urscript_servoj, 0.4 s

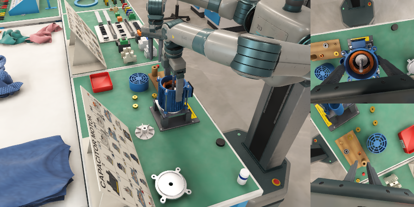R joints 98 56 -90 120 97 -93 11, 518 -288 947, 0 1 -100, 79 -61 0, 35. L joints 112 16 -106 102 111 -77 81, 541 4 971, -4 0 -100, 0 100 0, 114. Torso joints 634. Base. Camera 878 769 1621, -24 -71 -66, -95 32 0
servoj([1.7060, 0.9750, -1.5719, 2.0877, 1.6903, -1.6244, 0.2000]) # right
rq_move(186) # right
servoj([1.9565, 0.2793, -1.8491, 1.7861, 1.9408, -1.3415, 1.4069]) # left
rq_move(28) # left
set_torso([0.634])
set_base([0.000, 0.000, 0.0000])

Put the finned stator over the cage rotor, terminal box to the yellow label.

servoj([1.7067, 0.9761, -1.5715, 2.0902, 1.6905, -1.6246, 0.2015]) # right
servoj([1.9450, 0.2827, -1.8501, 1.7900, 1.9346, -1.3345, 1.4096]) # left
rq_move(48) # left
